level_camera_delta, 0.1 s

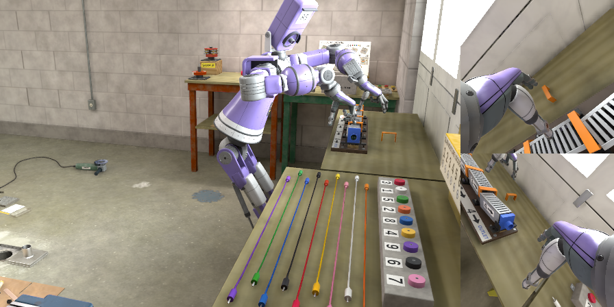R 457 438 1770, 0 100 0, 98 0 21, 69, tips 15 -7 124, 19 102 125, 5 52 105, -10 40 66. L 677 459 2100, 4 99 9, -95 1 32, 96, tips 15 12 123, 24 -106 124, 7 -106 125, -10 -41 66. Base. Camera 1499, 0 31 95, 100 0 0

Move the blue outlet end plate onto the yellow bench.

R500500500500500500527t500495499i505504499m501548522r500500500 Lt500500500i500500500m500500500r500500499
